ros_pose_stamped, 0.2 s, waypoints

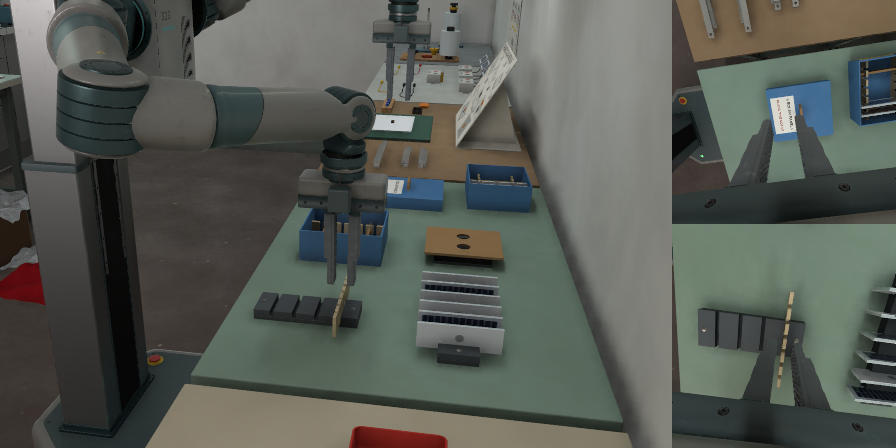R 530 -393 76, 0 0 -100, 100 -1 0, 20. L 566 247 238, 0 -1 -100, 100 0 0, 30. Base. Camera 665 -1353 557, -14 92 -38, 99 16 2
right_pose: {position: {x: 0.5297, y: -0.3926, z: 0.0760}, orientation: {x: -0.712, y: -0.702, z: -0.002, w: 0.001}}
right_gripper: {position: 0.0199}
left_pose: {position: {x: 0.5661, y: 0.2472, z: 0.2382}, orientation: {x: 0.707, y: 0.707, z: -0.003, w: 0.002}}
left_gripper: {position: 0.0303}
base: {forward: 0.0000, left: 0.0000, turn_left: 0.000}

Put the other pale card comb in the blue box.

right_pose: {position: {x: 0.5302, y: -0.3943, z: 0.0668}, orientation: {x: -0.708, y: -0.706, z: -0.002, w: -0.001}}
left_pose: {position: {x: 0.5659, y: 0.2473, z: 0.2383}, orientation: {x: 0.707, y: 0.707, z: -0.003, w: 0.002}}
base: {forward: 0.0000, left: 0.0001, turn_left: 0.000}
